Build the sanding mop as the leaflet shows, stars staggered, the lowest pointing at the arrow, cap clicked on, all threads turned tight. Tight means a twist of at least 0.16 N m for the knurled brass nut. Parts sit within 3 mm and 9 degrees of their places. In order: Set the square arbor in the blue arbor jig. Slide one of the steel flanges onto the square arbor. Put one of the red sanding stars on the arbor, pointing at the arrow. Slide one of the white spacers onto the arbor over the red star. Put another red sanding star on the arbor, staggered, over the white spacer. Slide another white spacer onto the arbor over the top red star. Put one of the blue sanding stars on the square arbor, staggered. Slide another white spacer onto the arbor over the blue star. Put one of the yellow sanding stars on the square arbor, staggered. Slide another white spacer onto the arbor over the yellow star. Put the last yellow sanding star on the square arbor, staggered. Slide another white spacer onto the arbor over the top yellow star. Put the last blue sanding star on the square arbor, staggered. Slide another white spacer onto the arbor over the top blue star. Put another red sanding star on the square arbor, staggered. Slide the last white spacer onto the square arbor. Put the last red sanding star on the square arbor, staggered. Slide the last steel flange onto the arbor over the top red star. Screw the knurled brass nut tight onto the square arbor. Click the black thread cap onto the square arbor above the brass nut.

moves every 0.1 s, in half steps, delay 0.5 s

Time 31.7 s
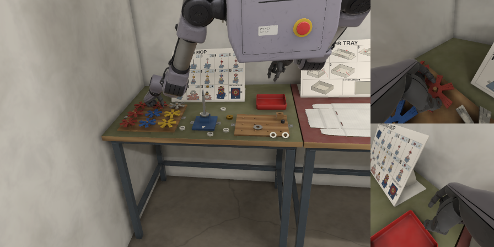C529 R599651630465593488477504597018t514524624i523570625m505543574r489540566l473538559e609597534 L440674627525591532583496445023t515481625i523429626m505457574r489460566l473462560e475606524

L515454487500504500500i499515496m500500497r500500497l500500498
L532444474500508500500t503486497m500500497r500500497l500500498
L549434456500514500500
L563426445500516500500t503485497m500500497r500499497l500499498
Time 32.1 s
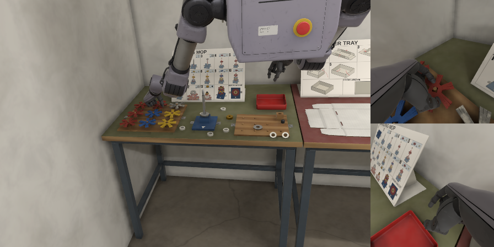C529 R599651631465593488477504597018t514524624i523570625m505543574r489540566l473538559e609597534 L440674627525591532583496445018t514478624i522432625m505457572r489460563l473462558e475606524

L573424438499520498500
L575426437499520498500m500500497l500499498
L580428432499522498500m500499498r500499499l500499498
L581434429499522498500
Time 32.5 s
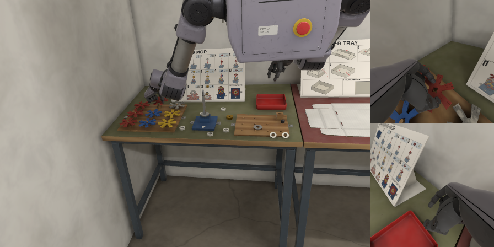C529 R599651631465593488477504597018t514524624i523570625m505543574r489540566l473538559e609597534 L443665625526591531582496443018t514478624i522433625m505457568r489460560l473462555e473608517

L583442429499522498500
L587444428499522498500
L589452427499524498500
L589458427499524498500
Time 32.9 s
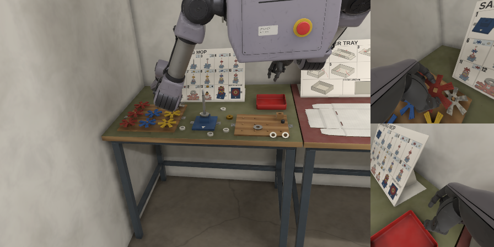C529 R599651630465593488477504597018t514524624i523570625m505543574r489540566l473538559e609597534 L457650613529592528575497433018t514478624i522433625m505457565r488459557l473461553e468611500

L588464425498524499500
L589472427498522499500
L577484437499520498500
L559496453499516498500
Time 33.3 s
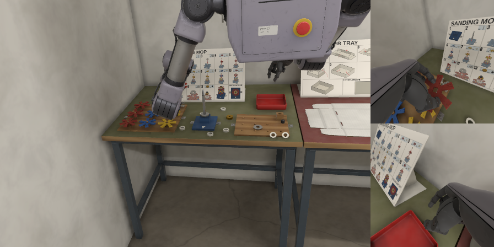C529 R599651630465593488477504597018t514524624i523570625m505543574r489540566l473538559e609597534 L475637598533591524564497423018t514478624i522433625m505456563r488458556l472460551e469612487

L536510468
L520524483499506498500
L508520493
hold
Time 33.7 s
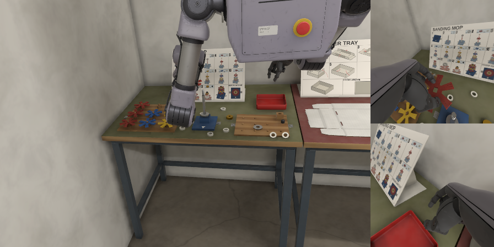C529 R599651630465593488477504597018t514524624i523570625m505543574r489540566l473538559e609597534 L492630582536592518551497414018t514478624i522433625m505456563r488458556l472460551e484616476

L500502500
hold
L500502500499500502500
L501502502496498507500
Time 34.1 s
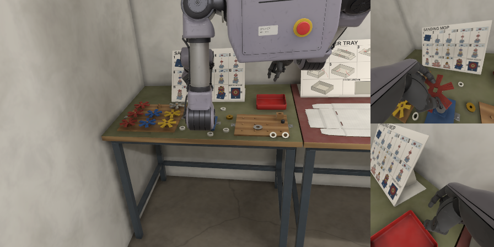C529 R599651630465593488477504597018t514524624i523570625m505543574r489540566l473538559e609597534 L501631575538591515545496411018t514478624i522433625m505456563r488458556l472460551e497617470

L504504505496498514500
L506506506494496516500
L504506505493496517500t504484497i499515496m500499499r500499499l500499499
L502514501
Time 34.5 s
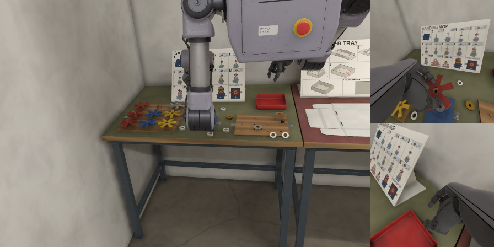C529 R599651630465593488477504597018t514524624i523570625m505543574r489540566l473538559e609597534 L501633575538591515544496410018t514478624i522433625m505456563r488458556l472460551e497617469

L500524500
L499536498
L500540500
L501532502i499517495
